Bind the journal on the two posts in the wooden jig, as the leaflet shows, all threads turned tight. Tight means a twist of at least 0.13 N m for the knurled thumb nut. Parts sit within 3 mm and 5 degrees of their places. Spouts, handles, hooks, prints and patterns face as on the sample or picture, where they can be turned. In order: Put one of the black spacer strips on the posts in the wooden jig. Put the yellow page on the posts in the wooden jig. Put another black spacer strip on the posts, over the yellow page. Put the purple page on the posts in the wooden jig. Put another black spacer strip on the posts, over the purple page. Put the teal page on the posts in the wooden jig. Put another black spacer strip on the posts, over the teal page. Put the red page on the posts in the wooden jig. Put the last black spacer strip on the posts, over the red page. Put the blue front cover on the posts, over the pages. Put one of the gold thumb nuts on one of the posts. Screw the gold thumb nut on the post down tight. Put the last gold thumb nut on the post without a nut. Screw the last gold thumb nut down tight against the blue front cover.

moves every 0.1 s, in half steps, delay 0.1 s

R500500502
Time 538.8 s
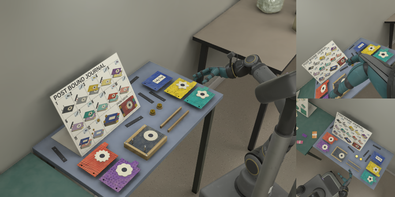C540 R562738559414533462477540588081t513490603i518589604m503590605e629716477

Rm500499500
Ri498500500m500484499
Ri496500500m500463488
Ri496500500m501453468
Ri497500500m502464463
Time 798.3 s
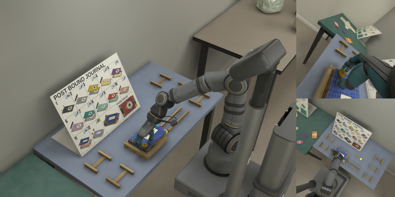C540 R509804530500600500422501437033t512515604i518560606m504560605e588714527

R498498498498380502500
R502504498496402500500
R506508500496430498500t500501500
R506508502498462500500
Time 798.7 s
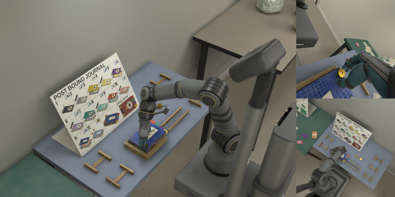C540 R508804530500600501480501402030t512518604i518560606m504560605e565719515

R504504502
R502500502500496500500
Rt500502500i500495499m500498500
Rt500504500i500493499m500495500
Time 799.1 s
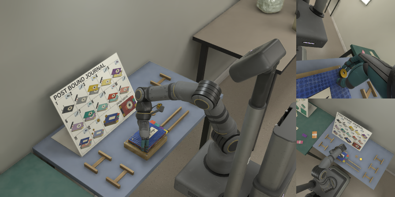C540 R509805530500600500496500400030t512518604i518560606m504560605e561721514

hold
Rt500504500i500495500m500495500
Rt500503500i500501500m500495500
Rt500503500m500495500
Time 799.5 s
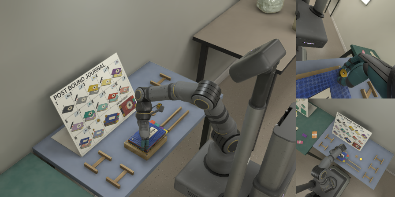C540 R509805530500600500496500400021t513522604i518555605m504555605e561721514

Rt500499500i500499500m499500500
Rt501511497i499490498m500496498
Rt502521493i499484495m500493497
Rt502519494i499486495
Rt502520493i499485495m501493497
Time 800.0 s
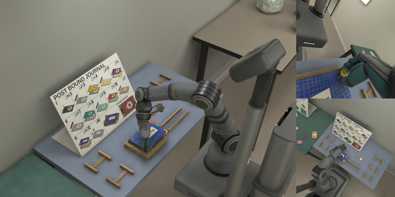C540 R509805530500600500496500400016t513525604i518553605m503553605e561721514

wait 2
Rt502521492i499485494m500492497
Rt502524490i499483493m500491496
Rt503527488i499481492m500490496
Rt503528487i498480491m501490495
Rt502522492i498485494m501492497
Rt501520492
